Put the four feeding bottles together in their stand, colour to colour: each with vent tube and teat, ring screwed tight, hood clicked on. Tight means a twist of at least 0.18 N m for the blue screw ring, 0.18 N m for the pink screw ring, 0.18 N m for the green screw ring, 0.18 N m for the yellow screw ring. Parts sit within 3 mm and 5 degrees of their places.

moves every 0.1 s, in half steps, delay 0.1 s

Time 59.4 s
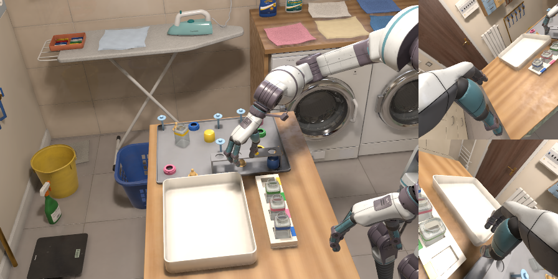C537 R515784595498600501413498451049t521524653i534593655m509593655e600752703 L582730439499600500599501486119t521514652i530370654m506370654e713711408

R429500580498508499500
R429496580498508499500
R429494580500506500500
R429496578500506500500
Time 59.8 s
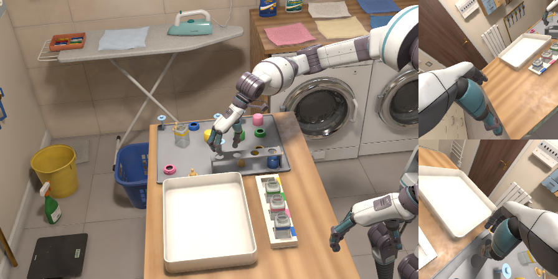C537 R500783612499600500410499456049t521524653i534593655m509593655e600746708 L582731439500600500599500486119t521514652i530370654m506370654e713711408

R429498578500506500500
R429498580500506500500
R429496580500506500500
R429496580500508500500
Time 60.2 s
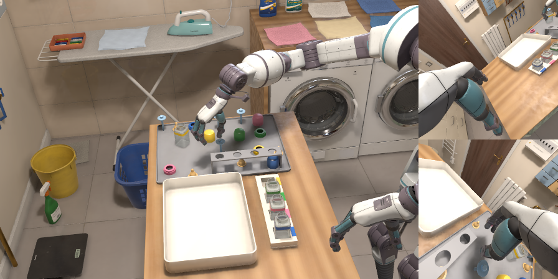C537 R485783629500600500409500459049t521524653i534593655m509593655e598742709 L582731439500600500599500486119t521514652i530370654m506370654e713711408

R429498580502508501500
R429498578502506501500
R429496578500506500500
R429496580500506500500
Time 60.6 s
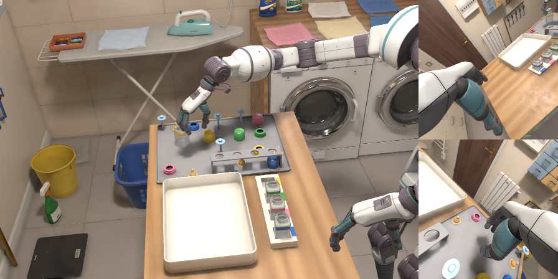C537 R470782646501600500407501463049t521524653i534593655m509593655e594741706 L582731439500600500599500486119t521514652i530370654m506370654e713711408

R432498577502506501500
R448512557502506501500
R467524537
R485520518
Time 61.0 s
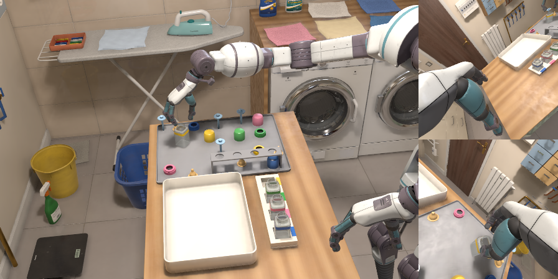C537 R457784660502600500406501467049t521524653i534593655m509593655e588740701 L582731439500600500599500486119t521514652i530370654m506370654e713711408

hold
R501500498
hold
hold
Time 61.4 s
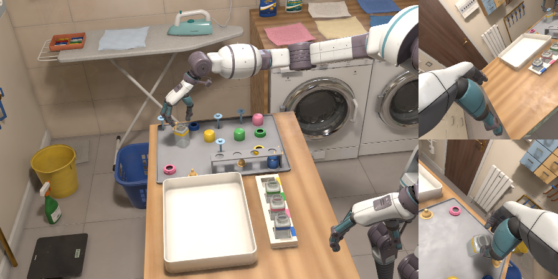C537 R456785661501600500405501468049t521524653i534593655m509593655e588741701 L582730439500600500599500486119t521514652i530370654m506370654e713711408

hold
R500514500
R502528501
R502534501
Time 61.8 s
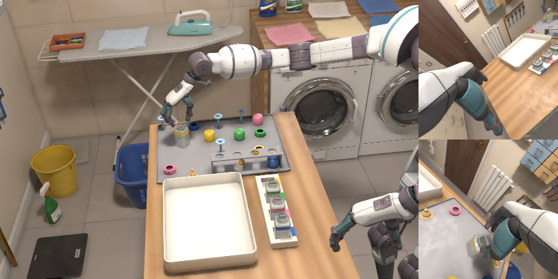C537 R456786661501600500405501468049t521524653i534593655m509593655e588741701 L582731439500600500599500486119t521514652i530370654m506370654e713711408

R500528500
R498518499
R500510500
hold
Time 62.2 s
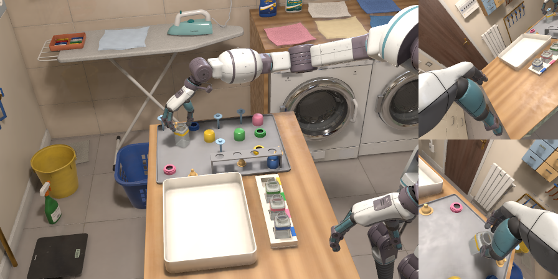C537 R456792661501600500405501467049t521524653i534593655m509593655e589743700 L582731439500600500599500486119t521514652i530370654m506370654e713711408

R500500500
Rt500502500i500498500m500498500
Rt500505500i500494500m500495500
Rt500509500i500491500m500491500
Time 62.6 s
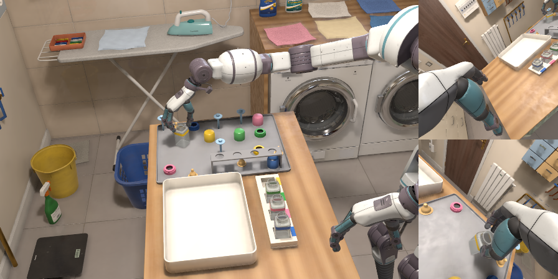C537 R456792661501600500405501468045t521525653i534591655m509591655e589743700 L582731439500600500599500486119t521514652i530370654m506370654e713711408

Rt500511500i500490500m500490500
Rt500509500i500494500m500495500
Rt500499500i500499500m500499500
Rt500505498i499497499m500496498
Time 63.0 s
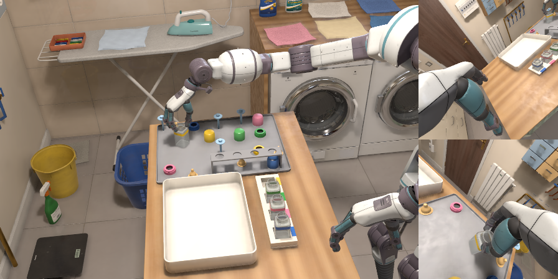C537 R456792661501600500405501468033t521531654i534584655m509586655e589743700 L582731439500600500599500486119t521514652i530370654m506370654e713711408

Rt501511497i499494498m500493497
R500498500t502517496i499492498m500492497
R500482500m500492497
R500464500i499492498m500491497
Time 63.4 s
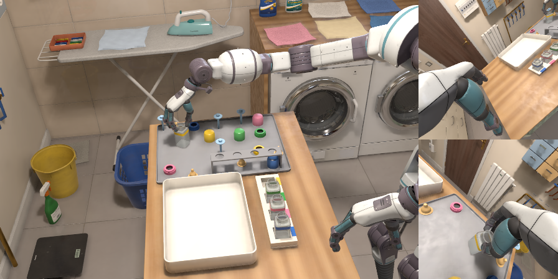C537 R456792661501600500405501467032t521532653i534583654m509585655e589743700 L582731439500600500599500486119t521514652i530370654m506370654e713711408

R500456500
R502462501
R500478500
hold
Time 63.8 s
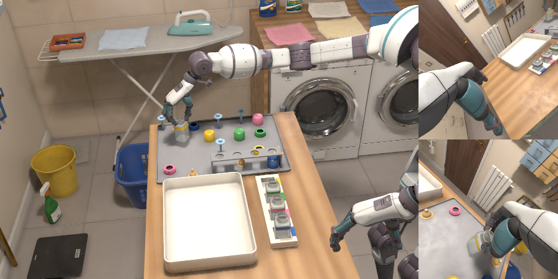C537 R456783661501600500405501468031t521532653i534583654m509585655e588740701 L582731439500600500599500486119t521514652i530370654m506370654e713711408

hold
hold
R516486485500498500500
R535470471500494500500
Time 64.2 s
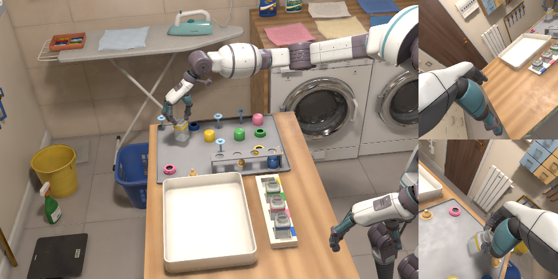C537 R457783660501600500406501467031t521532653i534583654m509585655e589740702 L582731439500600500599500486119t521514652i530370654m506370654e713711408

R554460454501490503500
R565456443499486502500
R572456435500486500500e523478535
R572454435501486498500
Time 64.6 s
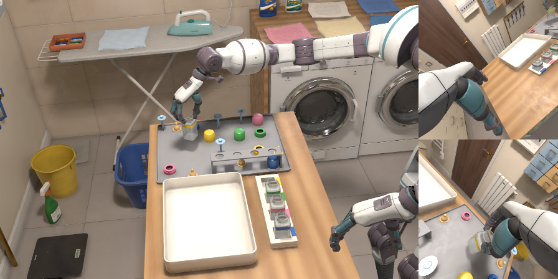C537 R470774649499600501409499459031t521532653i534583654m509585655e594737709 L582731439500600500599500486119t521514652i530370654m506370654e713711408

R572456435501486498500
R570458435499484497500
R575470432499484497500
R578484431498484499500
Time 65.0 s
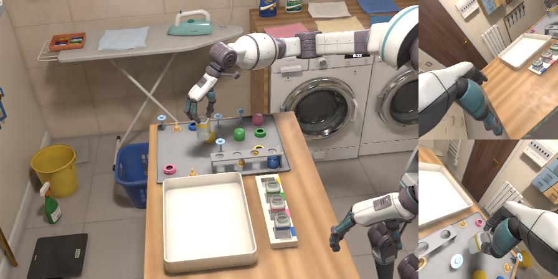C537 R485766635499600502414500449031t521532653i534582654m509585655e598733714 L582730439500600500599500486119t521514652i530370654m506370654e713711408

R578496429498484499500
R578500429500484500500
R578506429501484498500
R578506429499484497500
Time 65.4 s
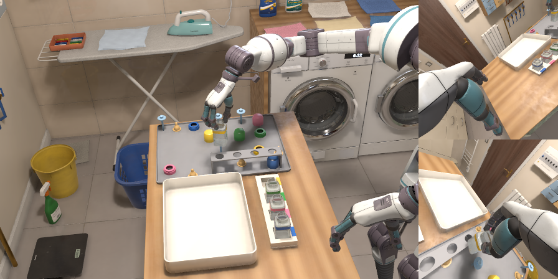C537 R500765622498600502419500441031t521532653i534582654m509585655e600733716 L582731439500600500599500486119t521514652i530370654m506370654e713711408

R578504429498484499500
R578506429500484500500
R578512429500484500500
R578518429500484500500
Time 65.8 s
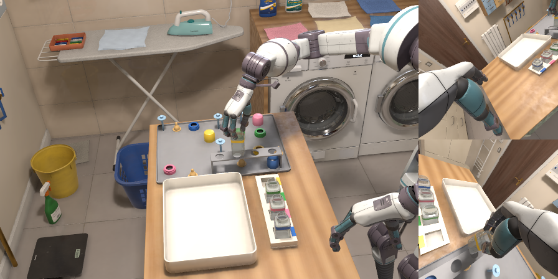C537 R519767605497600502427500431031t521532653i534582654m509585655e601736715 L582731439500600500599500486119t521514652i530370654m506370654e713711408

R574528434500486500500
R572538435500486500500
R569548438501486498500
R565552443500486500500
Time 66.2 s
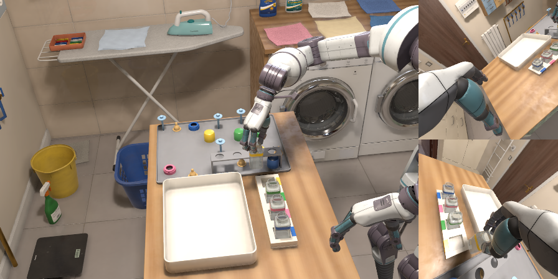C537 R534775592497600502435500424031t521532653i534582654m509585655e602743711 L582731439500600500599500486119t521514652i530370654m506370654e712711408

R548550458500490500500
R530544473498494499500
R513526488
hold
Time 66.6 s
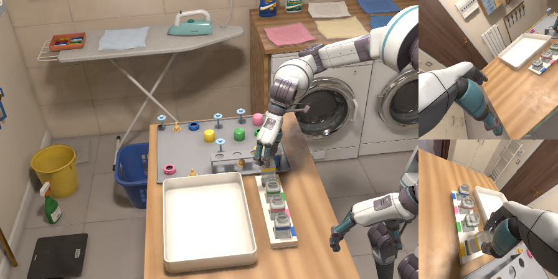C537 R541783585496600502439499421031t521532653i534582654m509585655e603749708 L582731439500600500599500486119t521514652i530370654m506370654e713711408

hold
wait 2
R500510500
R502518501501500503500
R502526501
